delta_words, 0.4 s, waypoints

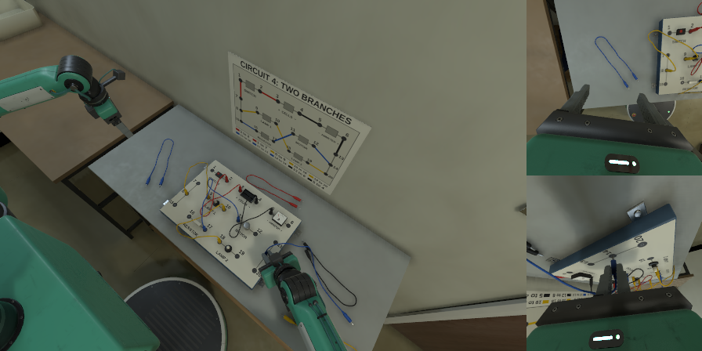R 65 833 215, -31 74 59, -88 1 -48, 10. L -430 643 588, 14 98 11, 61 0 -79, 90. Base. Camera 898, 5 84 53, 100 -6 0

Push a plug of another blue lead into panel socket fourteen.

R down 11 tipaway 0 close 9 L right 0 tipaway 0 B500500500
